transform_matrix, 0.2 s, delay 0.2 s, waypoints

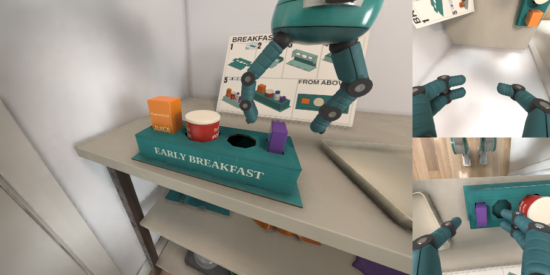R 403 -11 104, 1 6 -100, 3 100 6, 70, tips 0 -44 145, 12 42 146, -12 42 146. L 568 192 435, 21 53 -82, -98 12 -18, 49, tips 0 34 131, 12 -32 132, -12 -33 132. Base. Head 20 28. Camera 189 31 169, 83 30 -47, 34 -94 0
right matrix: -0.999 0.035 0.008 0.403 0.035 0.997 0.062 -0.011 -0.006 0.062 -0.998 0.104; gripper: 0.070; thumb: 0.000 -0.044 0.145; index: 0.012 0.042 0.146; middle: -0.012 0.042 0.146
left matrix: -0.004 -0.977 0.212 0.568 -0.837 0.120 0.535 0.192 -0.548 -0.175 -0.818 0.435; gripper: 0.049; thumb: 0.000 0.034 0.131; index: 0.012 -0.032 0.132; middle: -0.012 -0.033 0.132
base: 0.000 0.000 0.000
head: 0.343 0.491

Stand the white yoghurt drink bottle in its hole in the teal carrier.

right matrix: -0.730 0.683 0.021 0.403 0.683 0.729 0.043 -0.159 0.015 0.046 -0.999 0.154; index: 0.012 0.043 0.146; middle: -0.012 0.043 0.146
left matrix: -0.003 -0.977 0.215 0.567 -0.840 0.118 0.529 0.192 -0.542 -0.179 -0.821 0.436; gripper: 0.050; thumb: 0.000 0.033 0.132; index: 0.012 -0.033 0.132; middle: -0.012 -0.033 0.131
head: 0.346 0.491
